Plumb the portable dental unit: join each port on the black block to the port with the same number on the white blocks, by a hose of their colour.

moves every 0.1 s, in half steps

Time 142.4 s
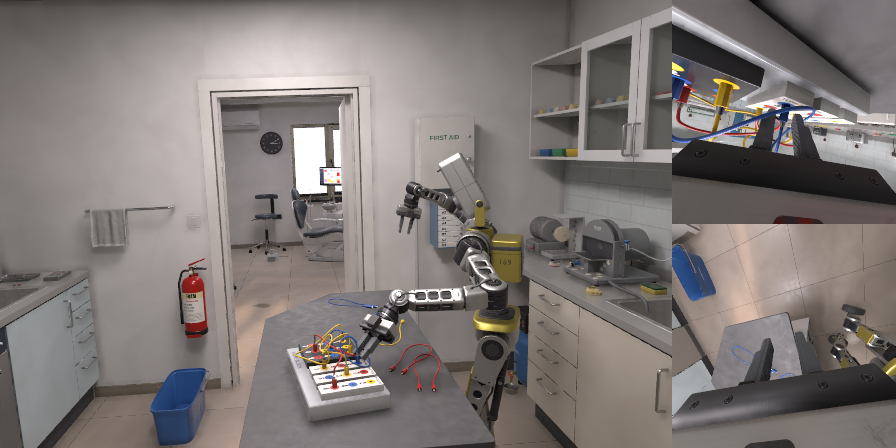C509 R579598817478597510597522503032e648571848 L511646580437557447565500424023e618612605

L534442540501502497500e527504501
L534424557497502492500e514498500
L512430579496504483500e478482496
L487448595494508473500e433464494
L474466604493510468500e406462500
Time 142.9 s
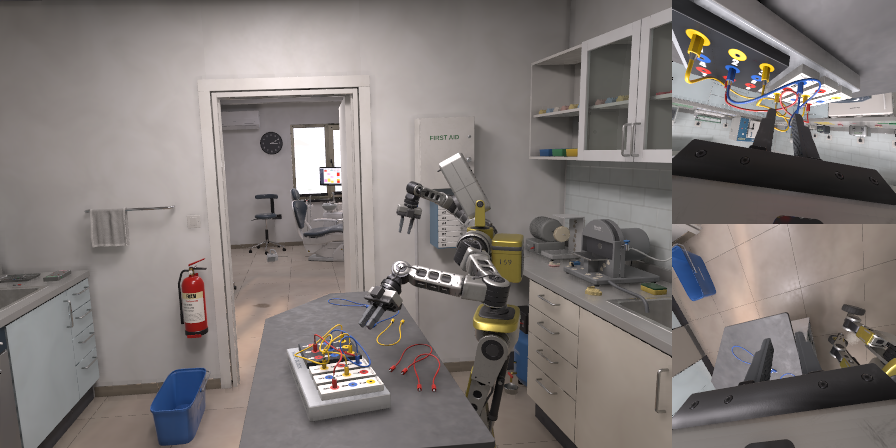C509 R579598817478597510597522503032e648571848 L516629598442562447561491421023e615608605

L472474608494512466500
L479478608494512466500
L487484610497514466500
L494488613498514465500
L500490611498514465500
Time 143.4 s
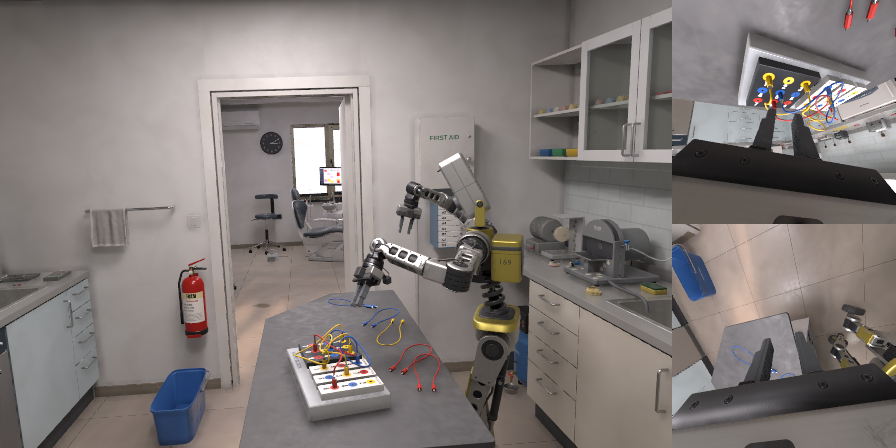C509 R579598817478597510597522503032e648571848 L511623629458576450544469416023e588597610

L504494610500514464500
L507496611501516466500
L511498613503516464500e427462559
L513498612504516463497e431462566
L514498611505516465500e439466567
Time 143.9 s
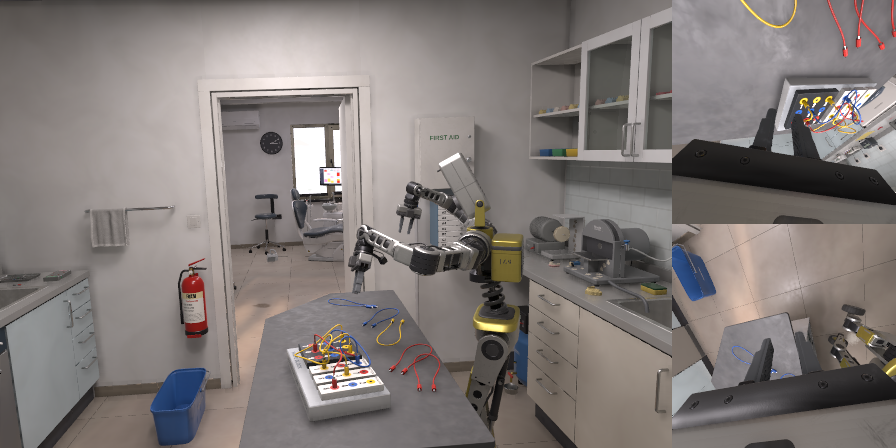C509 R579598817478597510597522503032e648571848 L514622660479587456518459411020e566587626

L517502611508518466500e445466573
L516504613509518467500e453456577
L517506614509518467500e461450582
L517510614510518469500e469448586
L516516613513518469500e473460588
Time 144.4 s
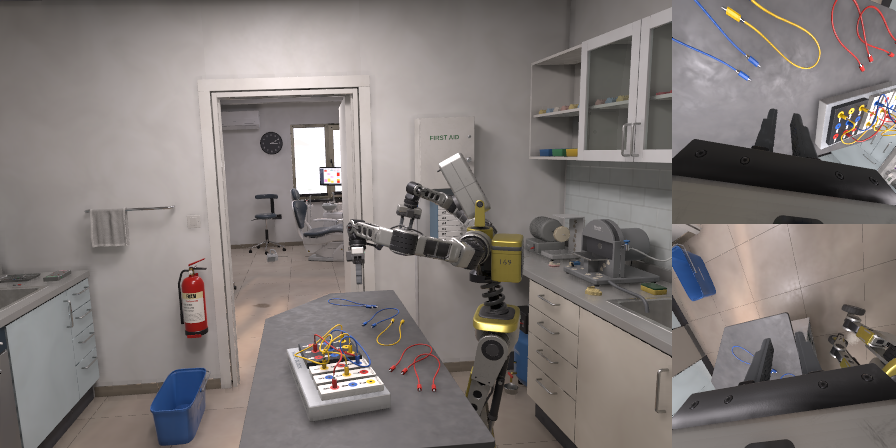C509 R579598817478597510597522503032e648571848 L518623691502593464490464407020e554574649

L513522612514518471500e473486588
L513528612514518474500e472508591
L512538610512518475500e475524592
L509546610513516477500e479532594
L507556606513514479500
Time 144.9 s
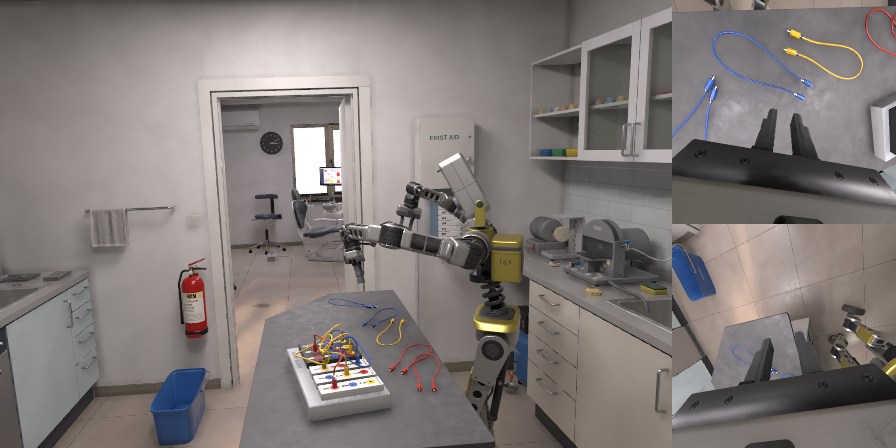C509 R579598817478597510597522503032e648571848 L522632722521594473467481407020e547577675

L505566600512514482500
L502574595512514485500
L500578589513512487500
L501574574509510489500
L499566556507506493500
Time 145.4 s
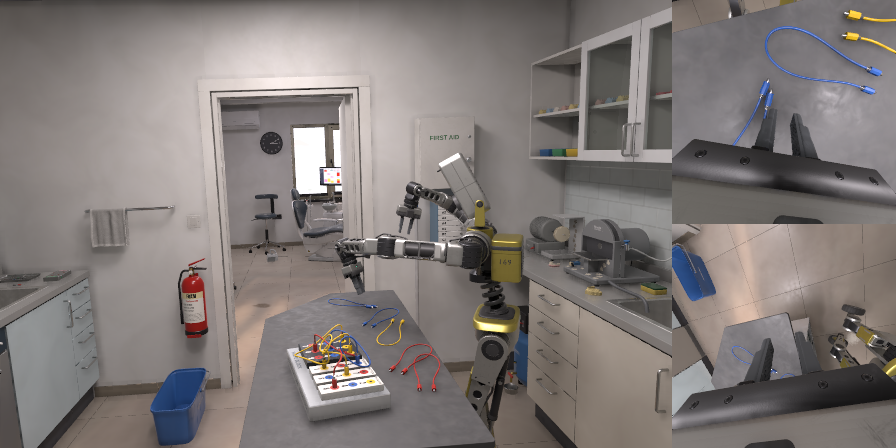C509 R579598817478597510597522503032e648571848 L523652748533592480454497411020e548593701

L499552534505504497500
L498538516
L497520507
hold
L499500498500500500500
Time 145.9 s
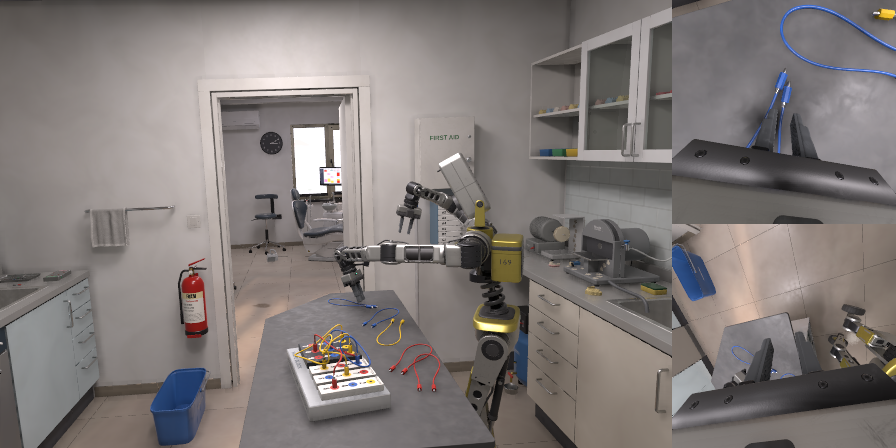C509 R579598817478597510597522503032e648571848 L523660753534592481453499412020e551599710

hold
L499502498
L498510501500504500500
L497520502500506500500
L498524501
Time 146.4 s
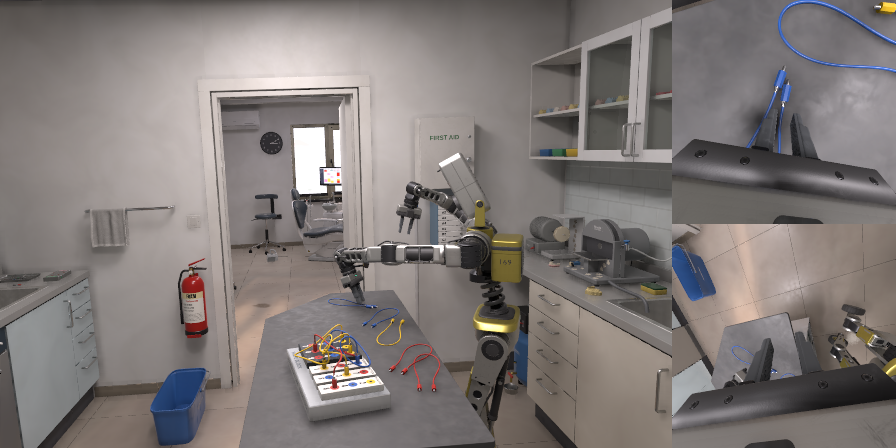C509 R579598817478597510597522503032e648571848 L522663753534592480451500413020e552601711

L500524500
L499518498
L498510501500500500526
L502504506
L506500506
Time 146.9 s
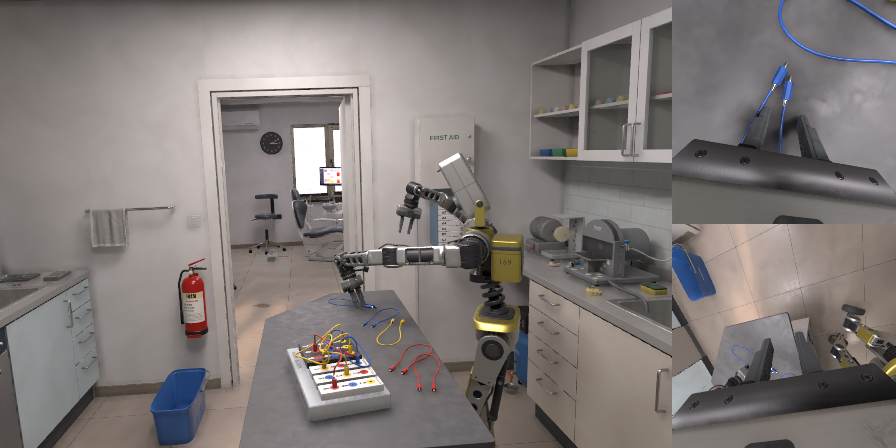C509 R579598817478597510597522503032e648571848 L522667753534592480450500413046e553604713

L517498496496500493500
L527496487492500484491
L530498484489500481500
L526498485492500484500
L516498492496500491500
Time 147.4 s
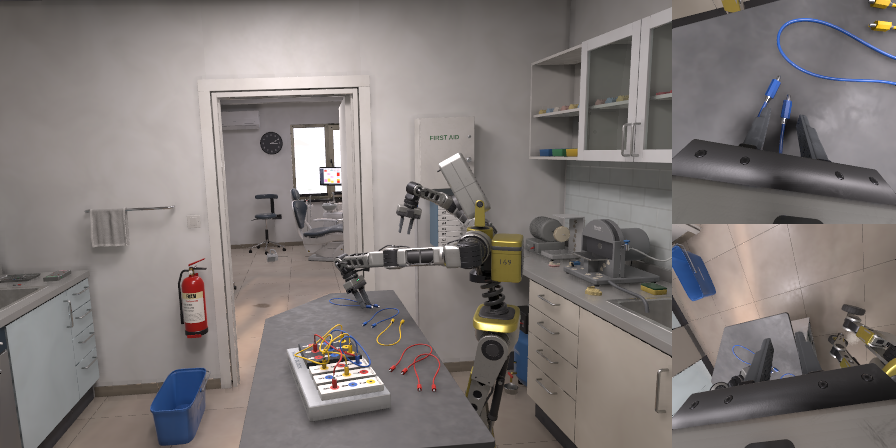C509 R579598817478597510597522503032e648571848 L529666751545586474450500413037e554606714

L507500496498500497500
hold
L500500500
hold
hold
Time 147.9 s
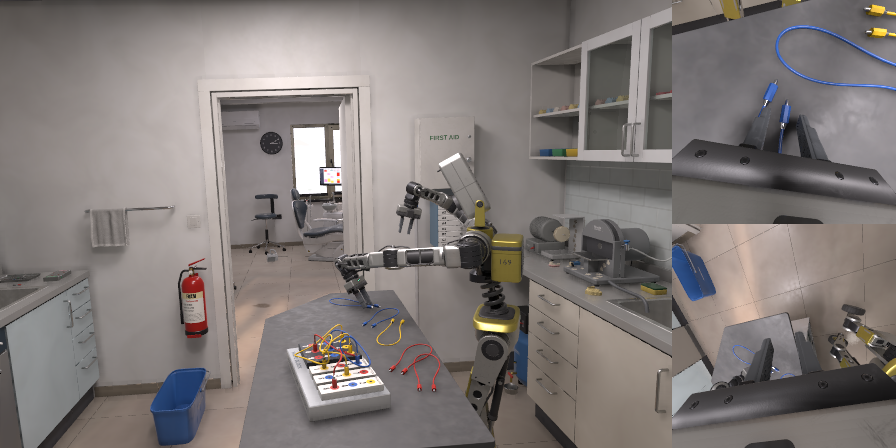C509 R579598817478597510597522503032e648571848 L529666750546585473450500413037e554606714

hold
hold
hold
L500502500500498500500
L500504500
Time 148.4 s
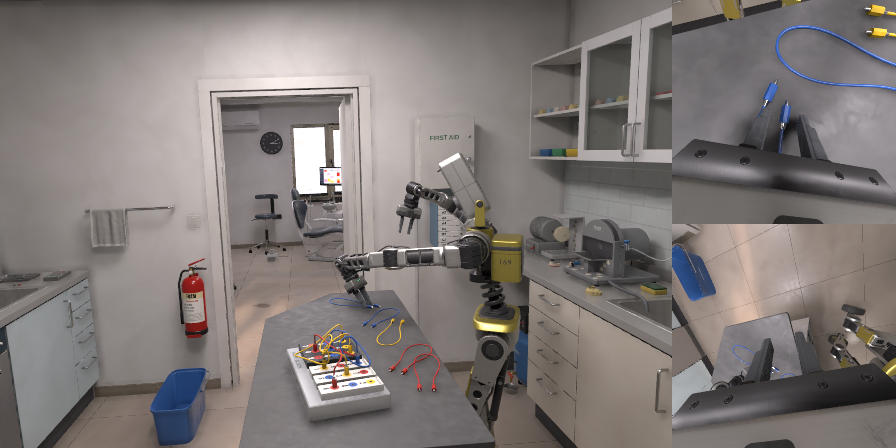C509 R579598817478597510597522503032e648571848 L529666750546585474451500413037e554606714

L500506500
hold
hold
hold
L500502500500500500463
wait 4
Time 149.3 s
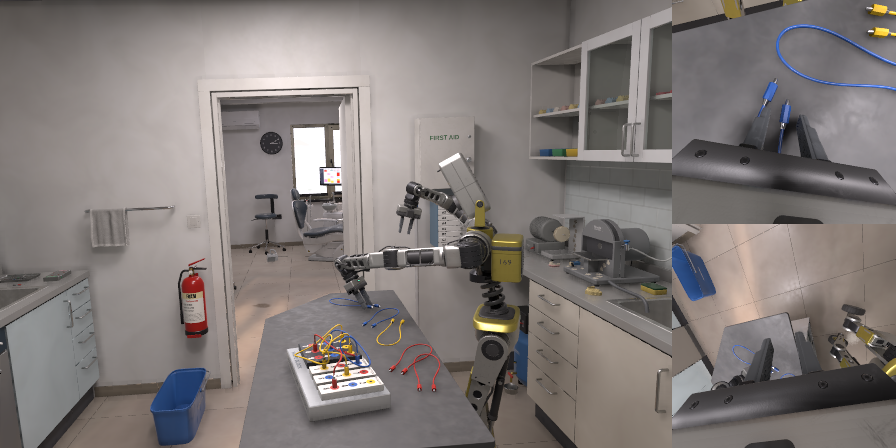C509 R579598817478597510597522503032e648571848 L529666750546585474451500413037e554606714

hold
hold
hold
hold
hold
L500480500e494480494
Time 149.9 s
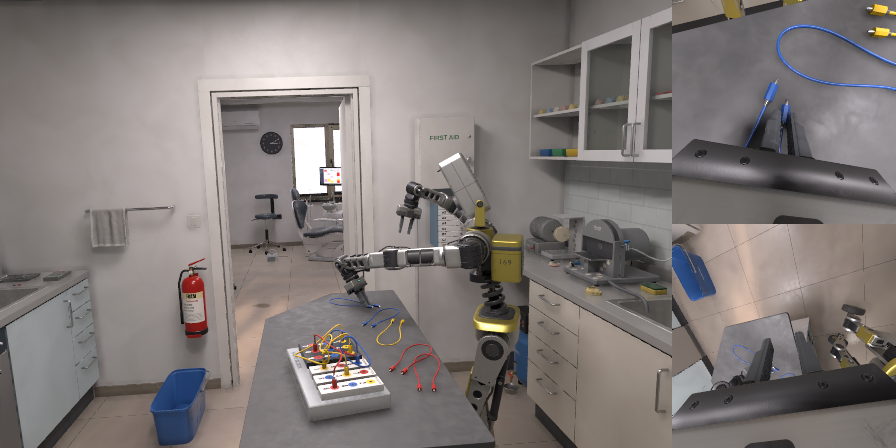C509 R579598817478597510597522503032e648571848 L529666750546585474451500413011e554606714

L498452497498500501500
L493424483493496504500
L490408463488488508500
L485408442482482512500
L482418427477480516500e481438436
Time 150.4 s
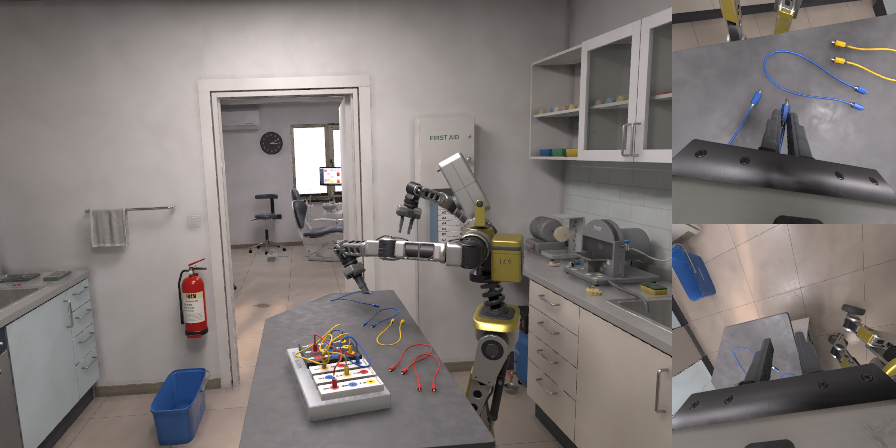C509 R579598817478597510597522503032e648571848 L527647742543585470459489410011e548593703

L478424421473478518500e491436441
L477430419473476518500e500434447
L476440415473474521500e504436452
L474450411471474525500e506444452
L473458410470472527500e508454451
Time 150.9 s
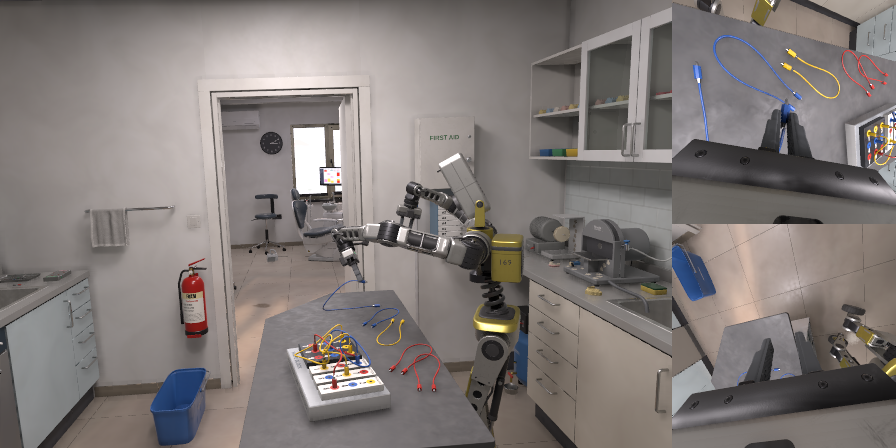C509 R579598817478597510597522503032e648571848 L521629719534584457486460410011e548575688

L471468411472472531500e508462451
L470476409472472533500e508470451
L469482408472474533500e509476453
L469488408473474535500e509480456
L470492409472474538500e510484457
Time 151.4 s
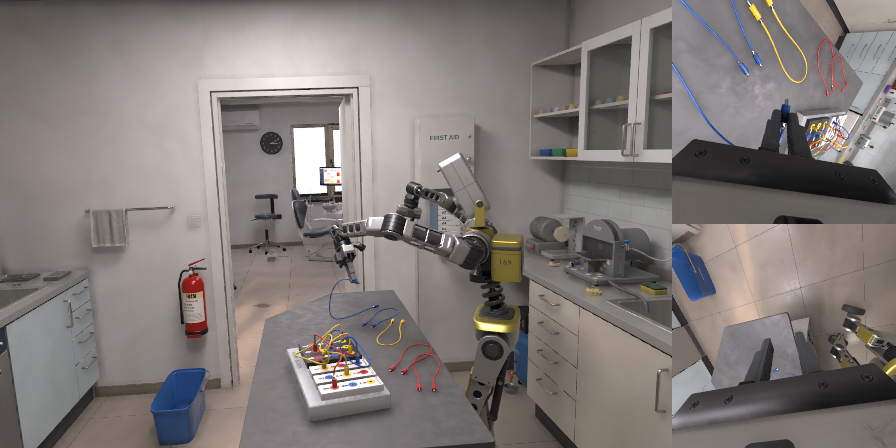C509 R579598817478597510597522503032e648571848 L512622694522579443525439425011e550567674

L470496409475474538500e510488457
L470498409476474540500e511490456
L468500410477476542500e511494456
L468502410480478542500e510504450
L469504408483478543500e507518442
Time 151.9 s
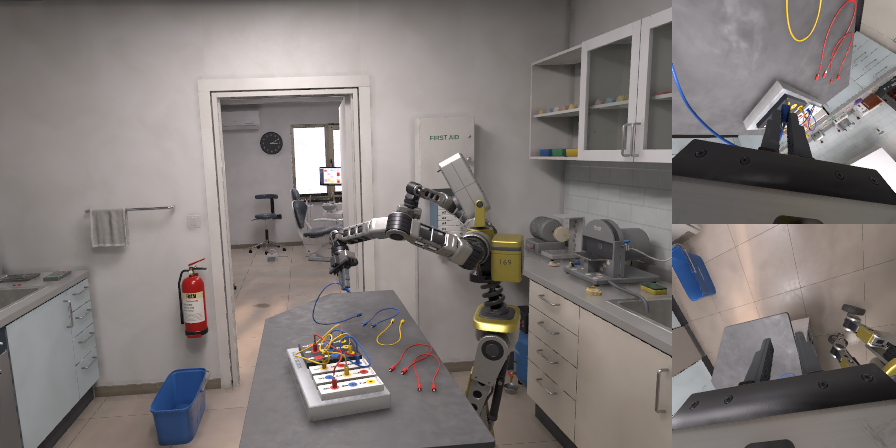C509 R579598817478597510597522503032e648571848 L504622668507571430564443449011e553566661

L468506406483478543500e507528439
L469510408485480542500e507536439
L469514408486482543500e511536442
L470518405487482542500e514538445
L468522403489484541500e515544447
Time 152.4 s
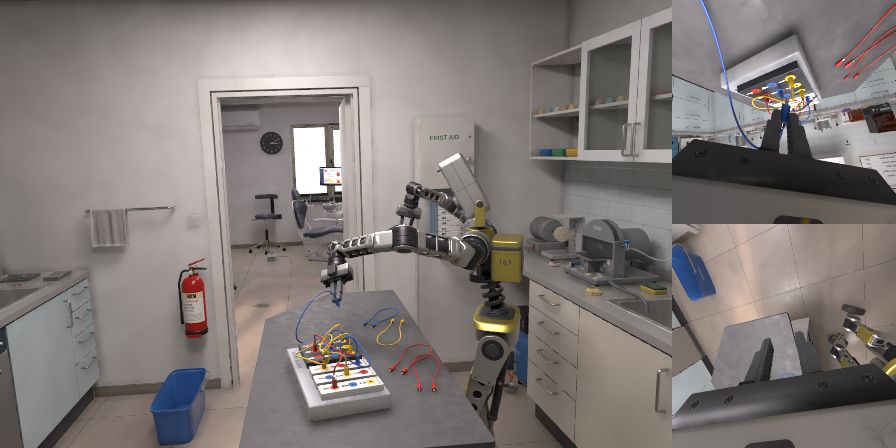C509 R579599817478597510597522503032e648572848 L495625642495561421591470471011e555575645

L468530403492486539500e514552449
L472538408493488536500e513552458
L476546425493490529500e509540474
L482548445496494522500e503534486
L490544468499496513500e500528493
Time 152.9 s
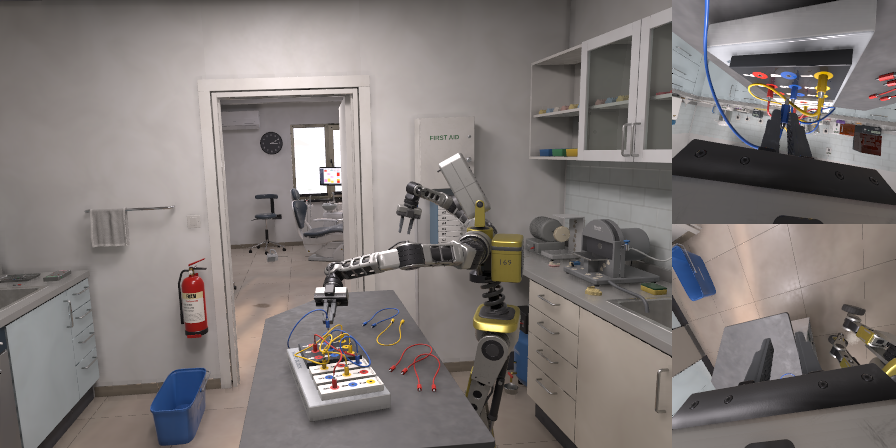C509 R579599817478597510597522503032e648572848 L488636620486553417598498482011e558587636

L495536486499498506500e499522498
L498520497499500503500e500508500
hold
L501500502
hold
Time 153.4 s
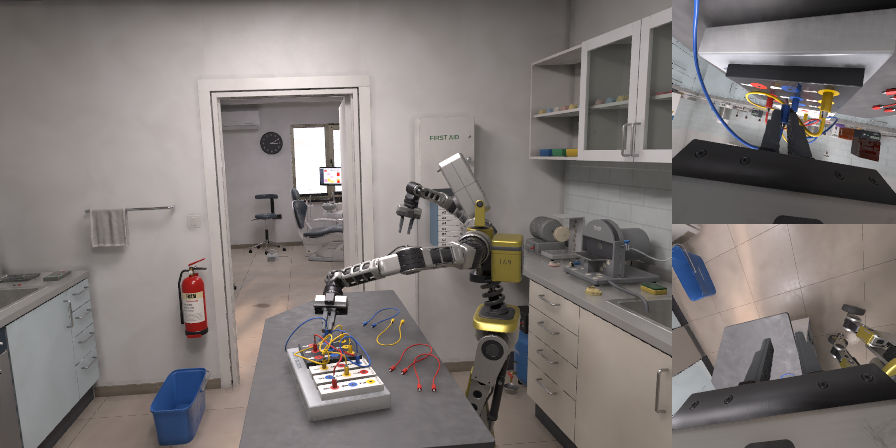C509 R579598817478597510597522503032e648571848 L487641618485553416599501483011e558590635

hold
L501508502
L501516502
L500516500
L500514500
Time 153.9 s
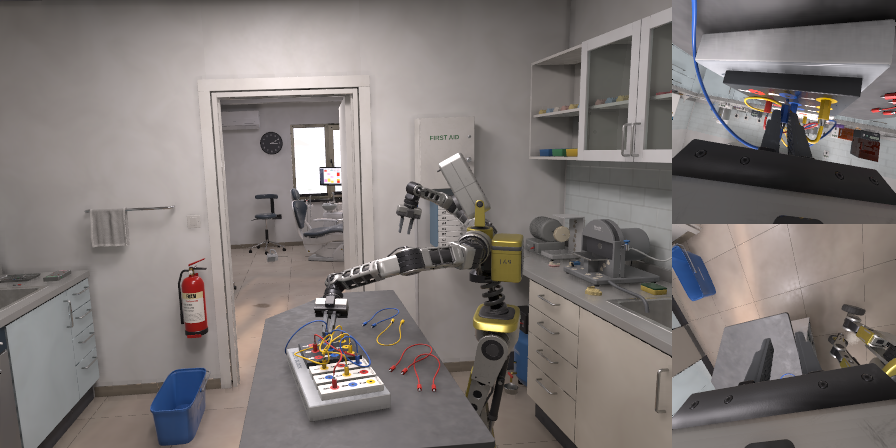C509 R579598817478597510597522503032e648571848 L488644618485553416599501483011e558591636

L501514502502500499500
L500514500
L500516500504500499500
L501518502
hold
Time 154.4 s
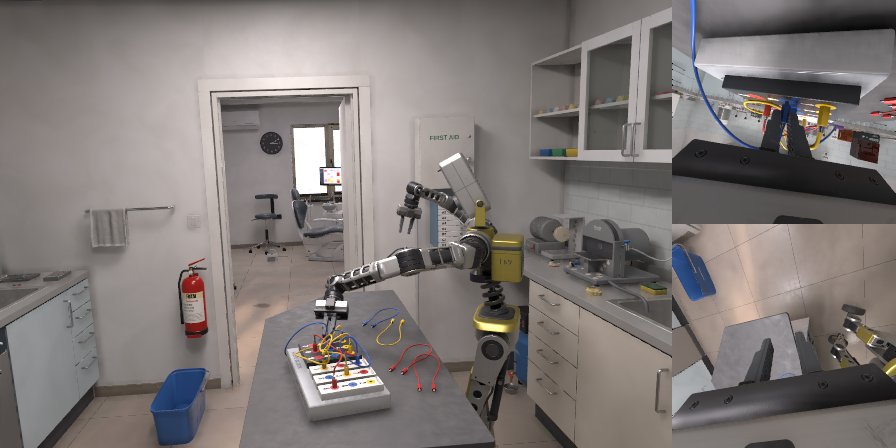C509 R579598817477597510597522503032e648571848 L488646618485553416599502483011e557591636

L500516500505500497500
hold
hold
L499526503
L501536504508500497500
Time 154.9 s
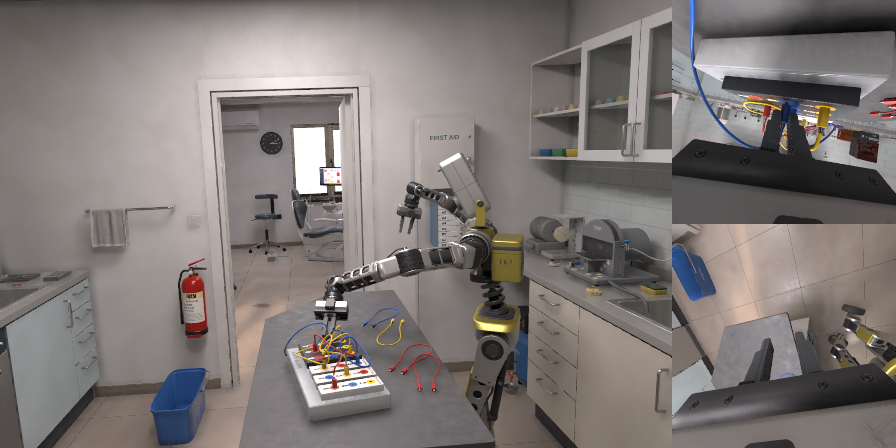C509 R580598818477597510597522503032e648571848 L488646618485552416599502484011e557592637

L501542504509502496500
L499548503511502495500
L499550503507502496500
L501554504
L499554503519502492500e507518488
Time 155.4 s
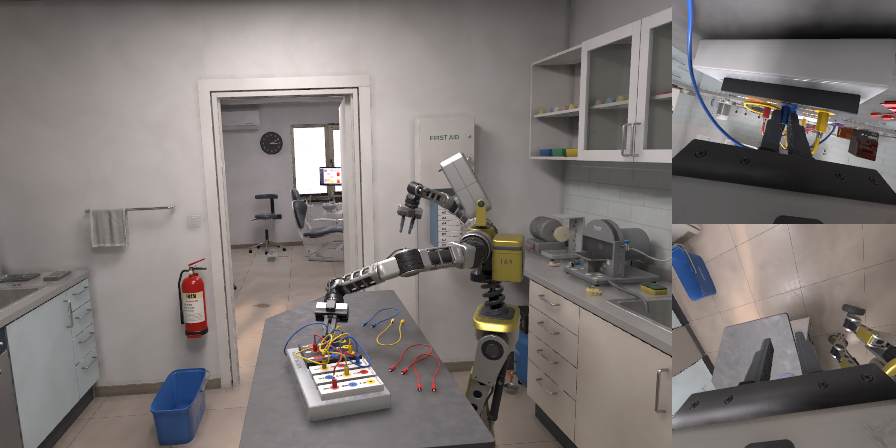C509 R580598818477597510597523503032e648571848 L488647618485550415599503484011e556593638

L498552501529502490500
L498546501522502493500
L499544503508504494500
L501544504504504495500
hold
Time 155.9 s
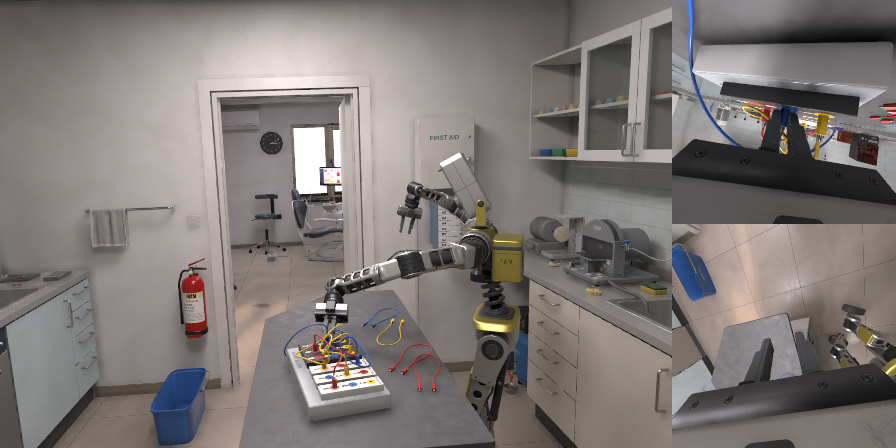C509 R580598818477597510597523503032e648571848 L488648618485553417599502484011e557594636

hold
hold
L499530503508502494500
L499518503504502495500
L499504503501500497500
L500494500499500498500
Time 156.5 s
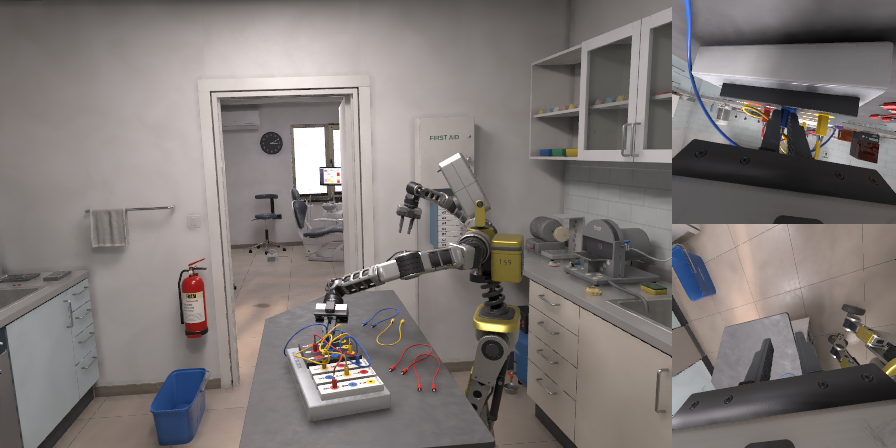C509 R579598817478597510597522503032e648571848 L488649618485553416599501483011e557594636

L500492500
hold
hold
hold
L501492502497500502512
hold
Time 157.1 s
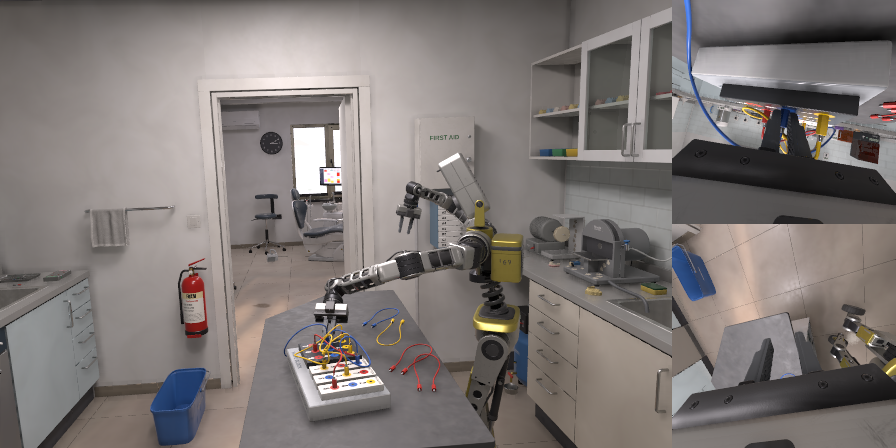C509 R579598817478597510597522503032e648571848 L487648618485553417599501483017e557594636

L501494502
hold
L499502503
L502488518
L507468536
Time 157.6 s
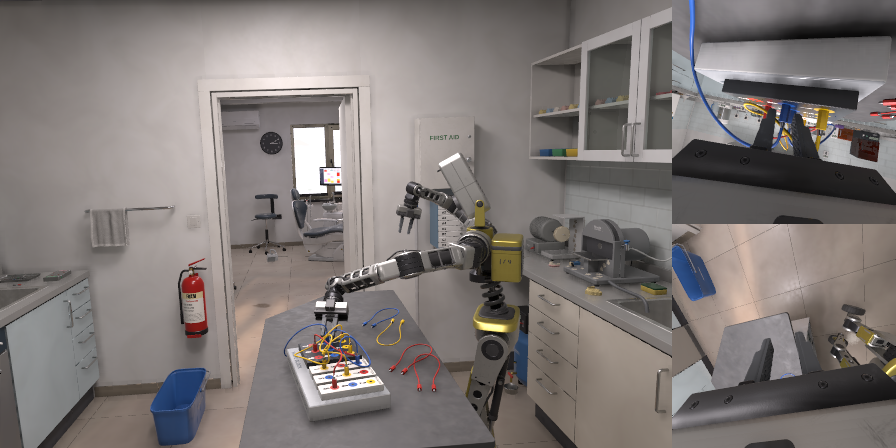C509 R579598817478597510597522503032e648571848 L488646619485552416599501483023e557593636

L511442555502500499500
L516422571504500499500
L529426582514502500500
L540438589523504502503e510466493
L544450591530504502500
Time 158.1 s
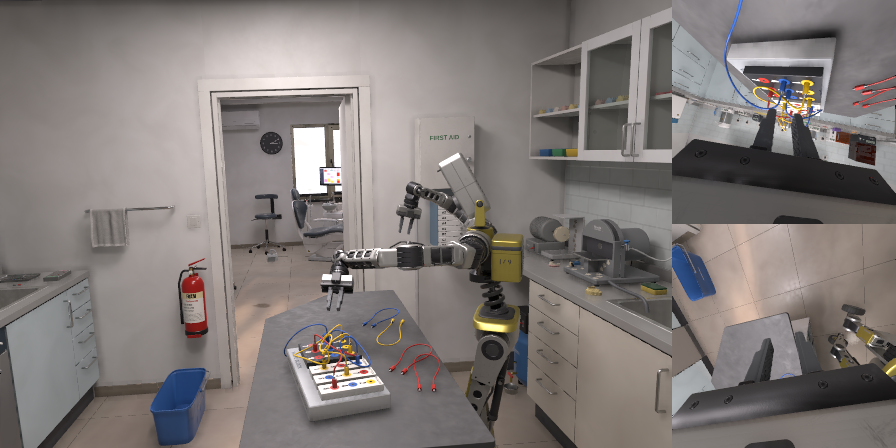C509 R579598817478597510597522503032e648571848 L494628640483560422598504481026e558586636

L547456594534504501500
L546462597537502501500e507470500
L544466598538502503500e507452507
L543466599540504502500e508452509
L543468599543504500503e508468504
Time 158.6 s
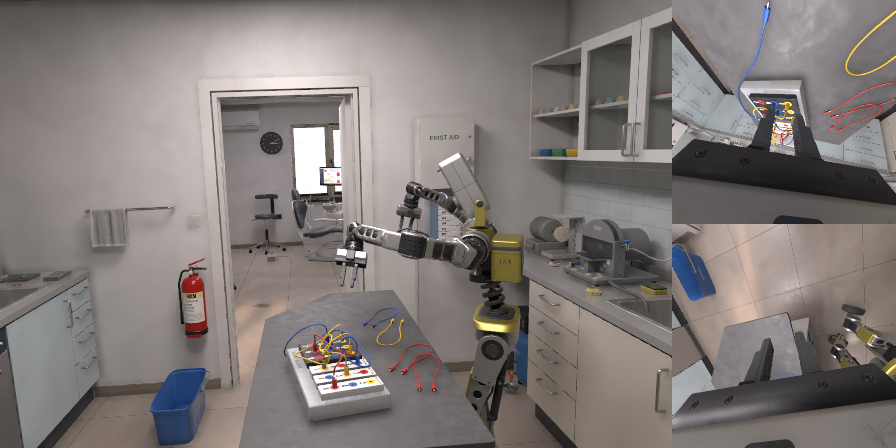C509 R579598817478597510597522503032e648571848 L507617666478582448597513480026e560576636

L543470599545504499500e505480504
L544468601543504500500e502484506
L547466601540504499500e498486511
L549466602540504499500e498486511
L553466600538504499500e497484514
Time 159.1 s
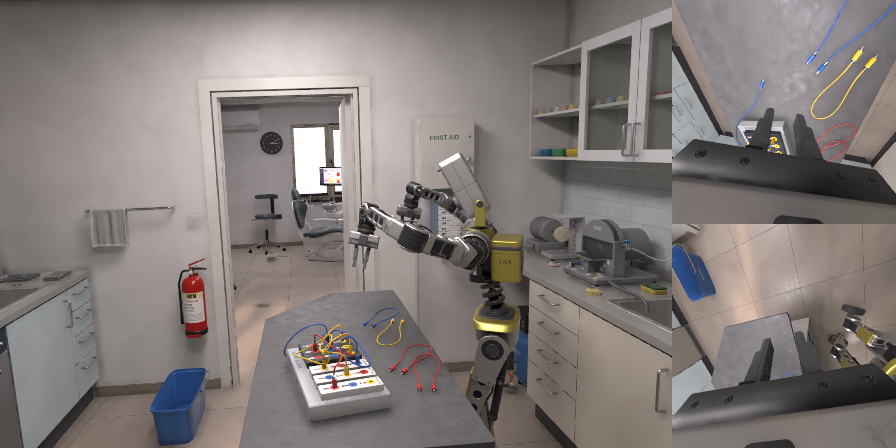C509 R579598817478597510597522503032e648571848 L519607694477596484596520482029e561571638

L556466595532502498503e497482517
L553470585528502498500e496484519
L545474571523502499500e497486517
L535478551516502499500
L523486535511500498500
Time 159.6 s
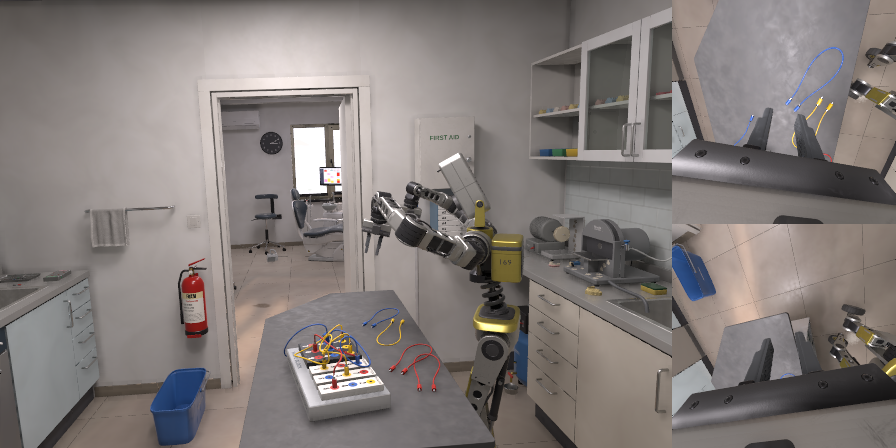C509 R579598817478597510597522503032e648571848 L533599714477597507596523485032e560567643

L512494518506500498500
hold
hold
hold
hold
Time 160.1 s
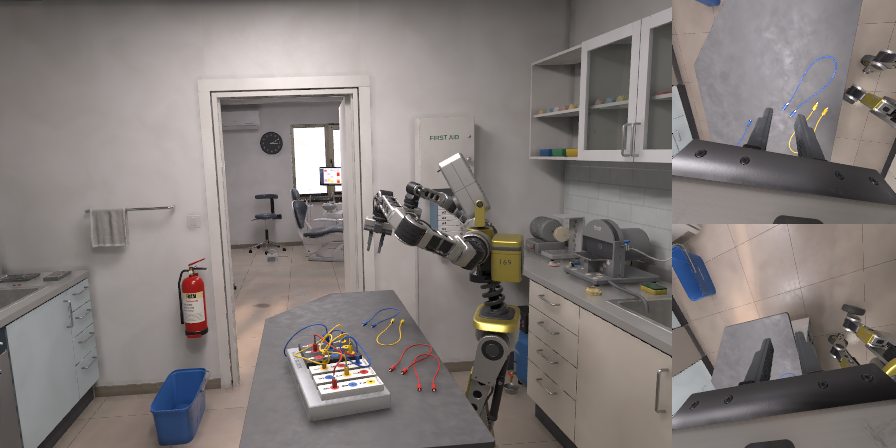C509 R579598817478597510597522503032e648571848 L534598717478597510596523486032e560566644

B499500496
B498500488
B496500479
L501500502 B495500471
R503500501 B493500464
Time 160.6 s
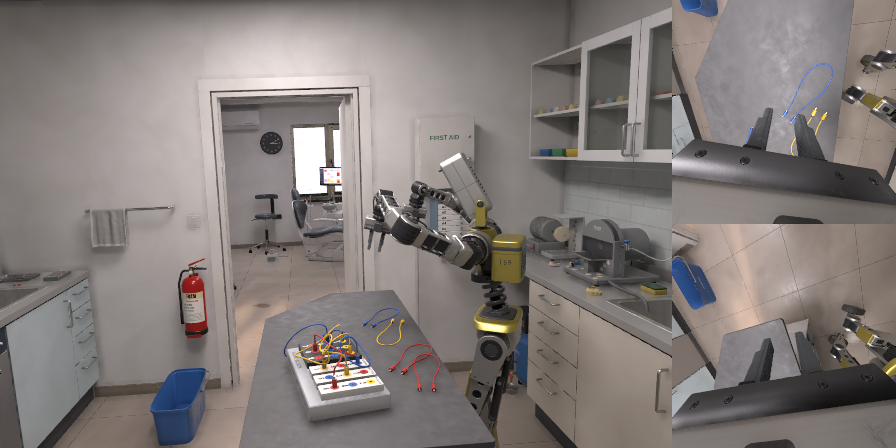C509 R588598822478597512597522496032e657571847 L536598725479597511595523479032e557566649

B492501456
L501500502 B491501449
B490500442
R501500502 B488500437
B487501432
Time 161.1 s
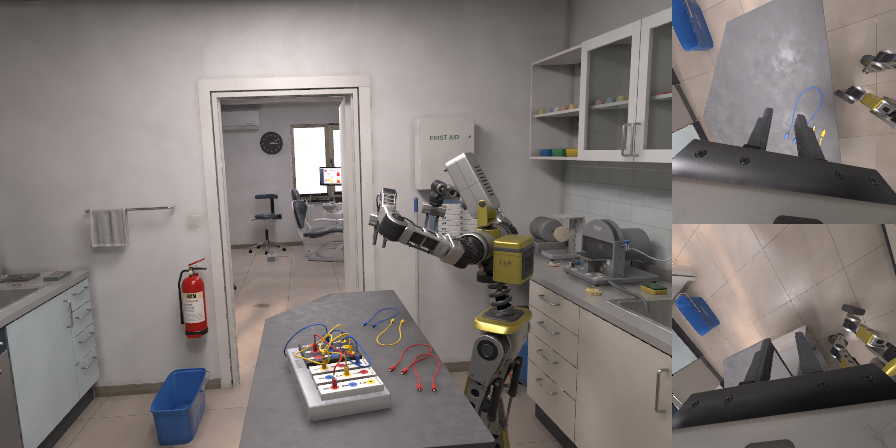C509 R616599831481597516594522475032e687572841 L544598747482597516588523459032e548566668

B487501428
B486501424
B486501422
B486501421
L500500500 B485501420
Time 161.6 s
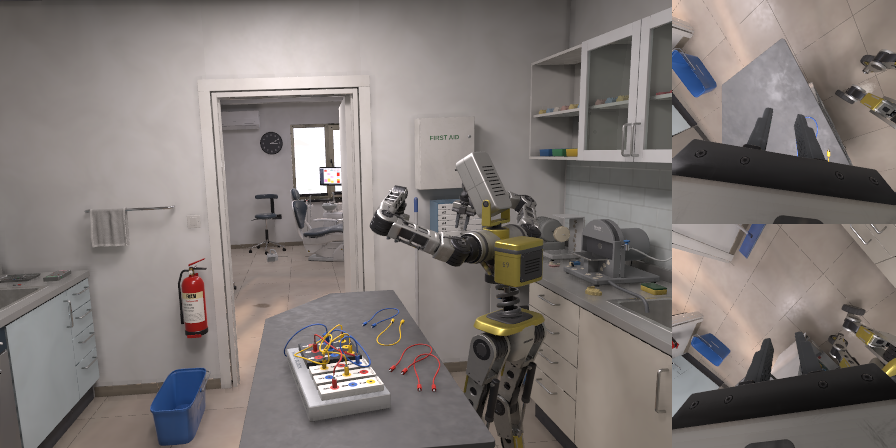C509 R656598833487597521582522448032e726572822 L562598774487597520572523435032e543566696

R500500500 B485501419
B486501420
B486501423
B486501426
B487501429
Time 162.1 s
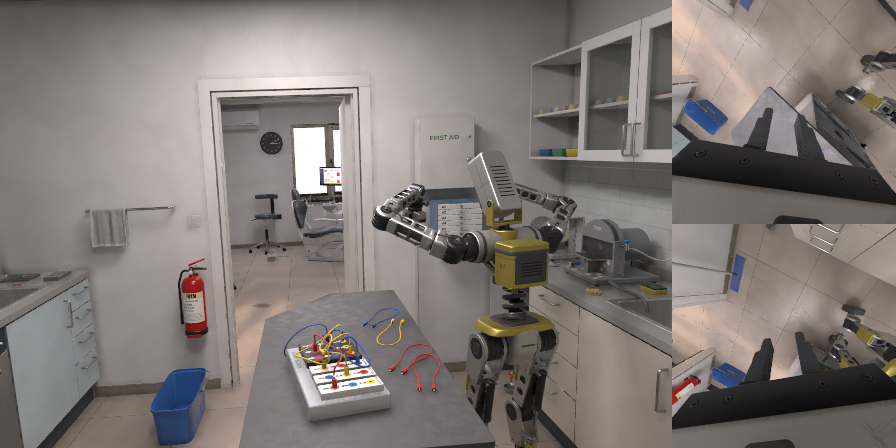C509 R695598823494597524563522426032e759572791 L588598795494597523550523416032e546566726

B488501434
B489501439
B490501445
B491500452
R498500501 B493500459
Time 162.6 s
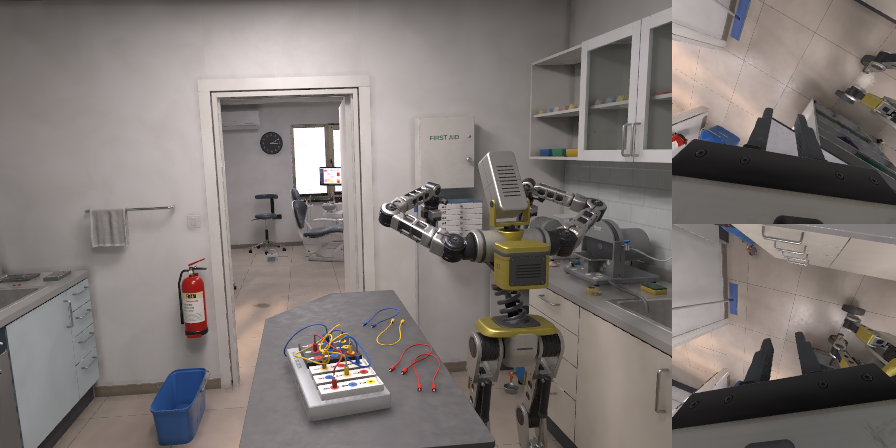C509 R720598808499597525546522414032e777572762 L609598804499597524530523408032e555566747

R498500501 B494500466
L497500499 B495500474
B497500482
R497500499 B498500491
L498500501 B497500500
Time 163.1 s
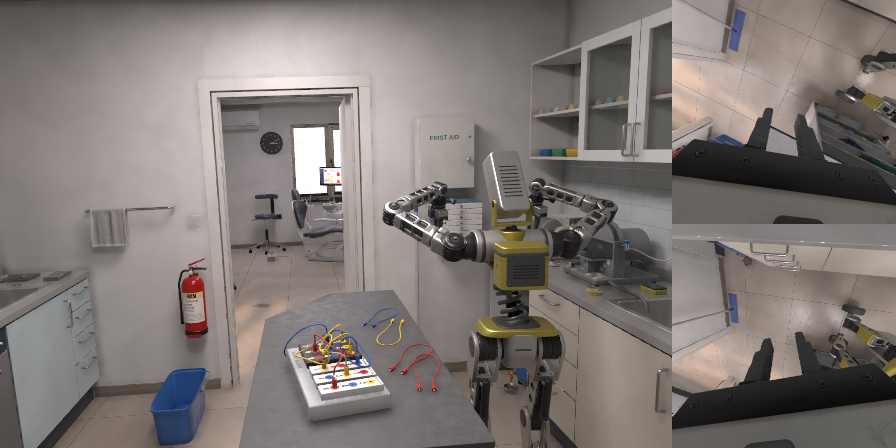C509 R727598802501597524539522411032e782572750 L617598806501597524523523406032e559566755

R498500501 B490500511
B479500522
R498498497 B467499533
L498498494 B456498543
B448498551
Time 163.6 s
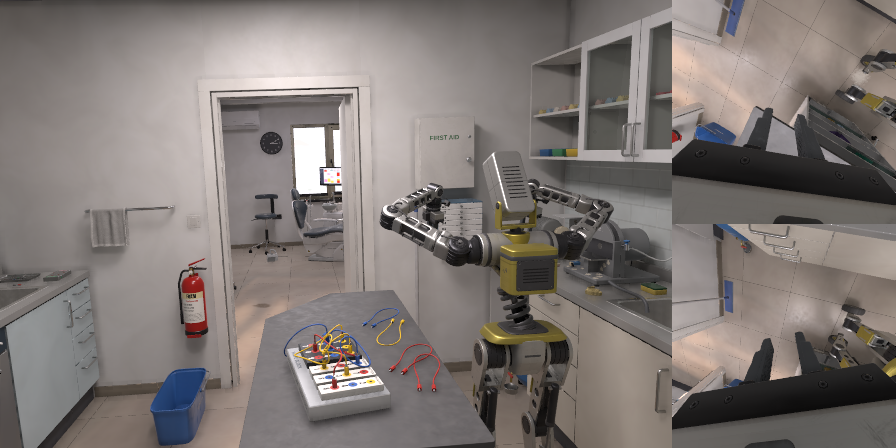C509 R714599792498597524550522416032e776571748 L605598783498597524535523409032e554566730

B443497557
R499498498 L498500497 B439497561
B436496563
B436496563
R502500499 B438496562
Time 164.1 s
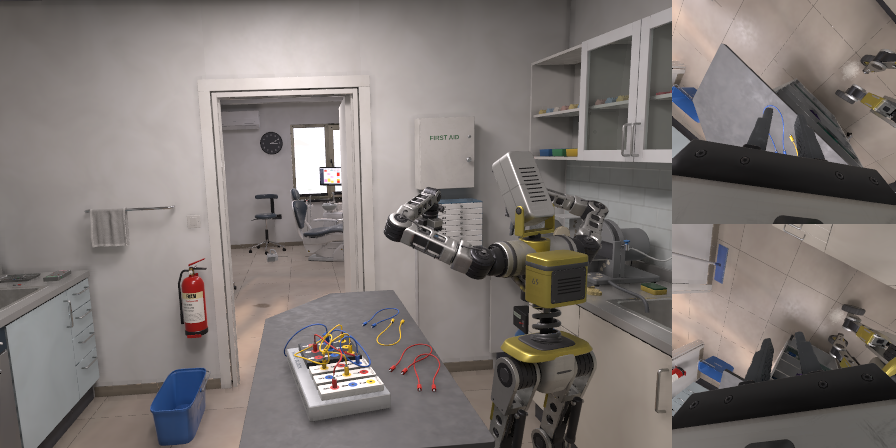C509 R694598766492597523568522430032e764571738 L589598730492597523555523420032e553567668

B442497558
B448497552
B456498544
L502500503 B466499535
B476499525
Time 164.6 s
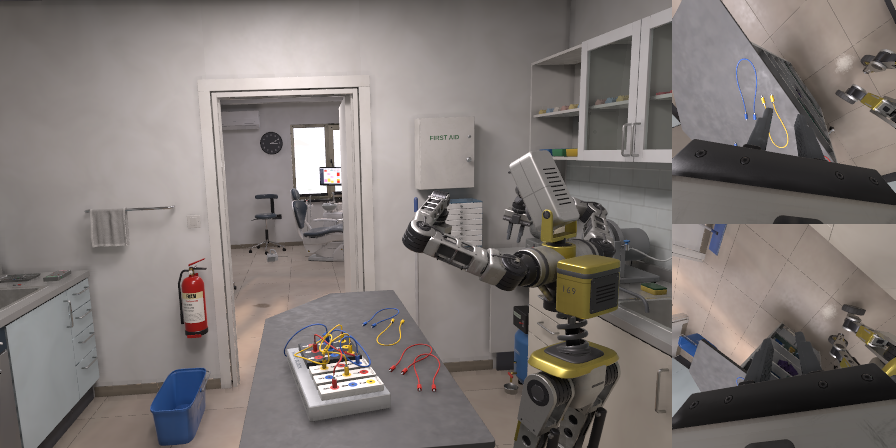C509 R684598744488597522579522443032e757571728 L587598691488597521568523431032e562566620

R501502504 L499502506 B487500514
L500502507
hold
hold
R502500499
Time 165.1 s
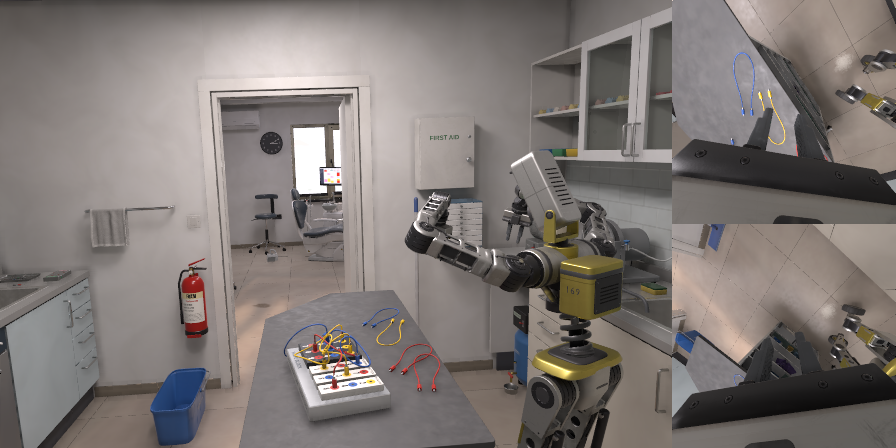C509 R683599743488597521580522444032e756571727 L587599689488597521569523432032e564566615

L501498497
hold
L500500500
hold
hold
hold
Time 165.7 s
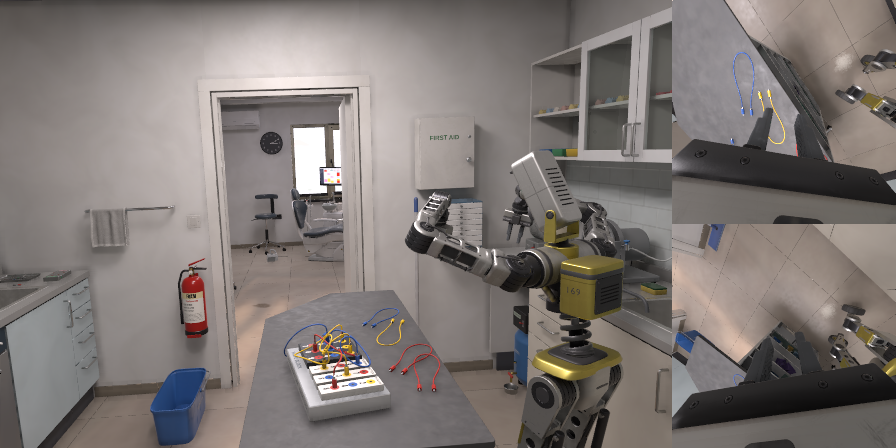C509 R683598743488597521580522444032e757572727 L587598688488597521569523432032e564566615

B503500503
B513500512
B527501526
B541501539
R493502504 L493504504 B551502549
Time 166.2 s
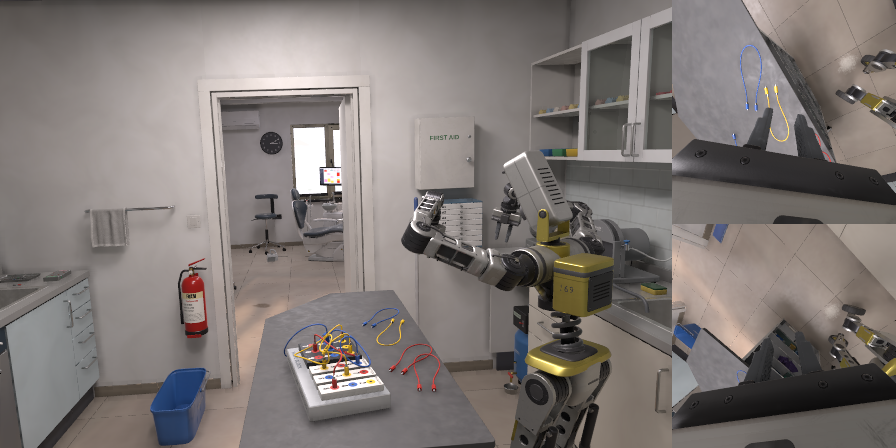C509 R669598751486597521584522450032e743572741 L577598690486597520574523437032e560566615

L496502501 B556503555
R497500499 B557503556
B554503552
B547502545
B536501535
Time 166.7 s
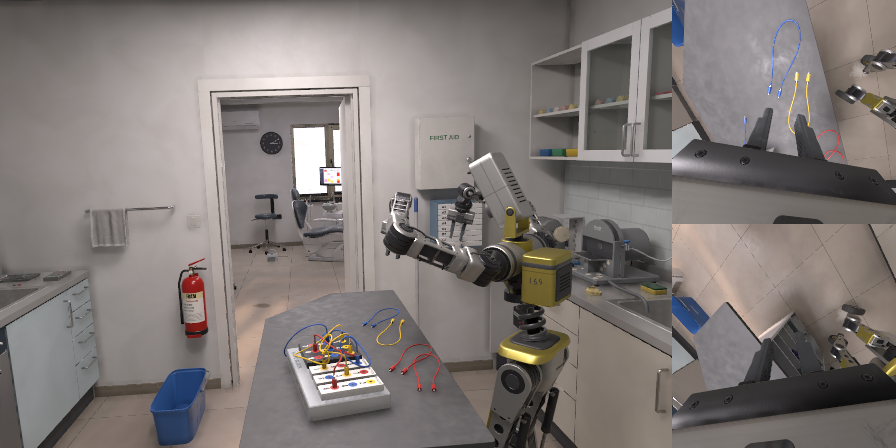C509 R626599770483597517592522468032e701571774 L548599691483597517585523453032e547567614

B522501522
L506498498 B508501509
R506498498
L504498499
hold
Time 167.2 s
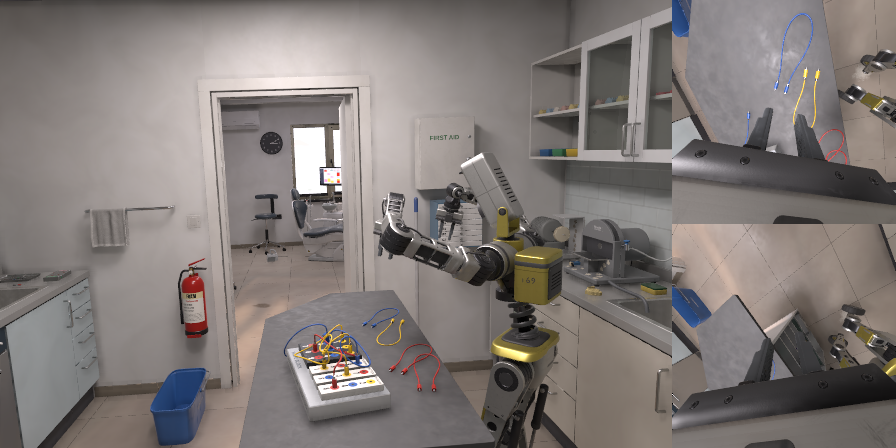C509 R618598772482597517593522472032e692572779 L543598690482597516587523456032e544566613

hold
hold
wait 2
R500500500
hold
L497502499
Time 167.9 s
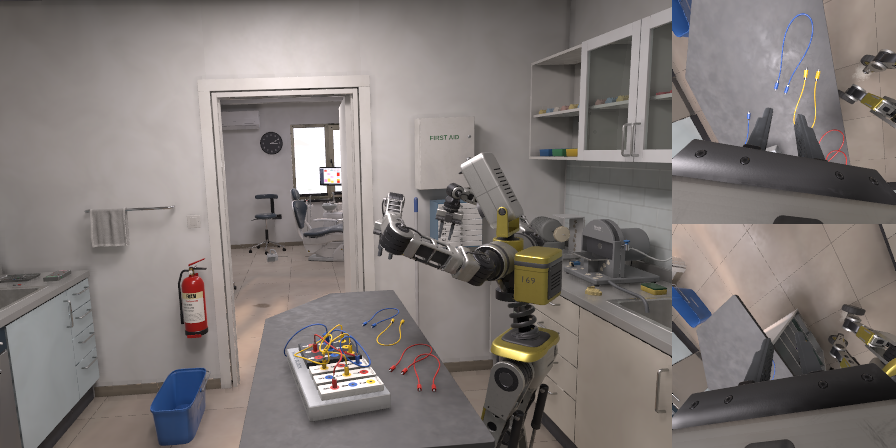C509 R617599772482597517593522472032e692572779 L543599691482597516587523456032e544566613

L484516494503500498500
L466532489507500493500
L446550484511502488500
L431562479513502484500
L424570477515502483500
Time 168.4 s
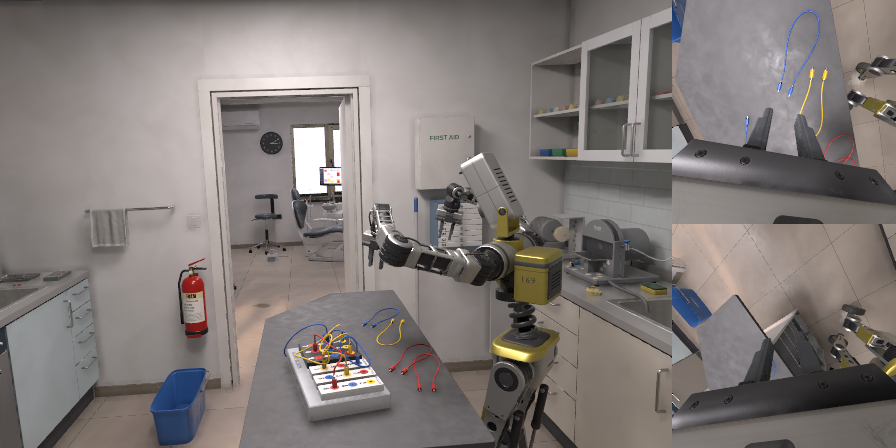C509 R617598772482597517593522472032e692572779 L532609687491597524588519457032e543576605

L424572477516502484500
L424572477516502484500
L424570477515502483500
L424570477515502483500e498526494
L424572477517502482500e497522502
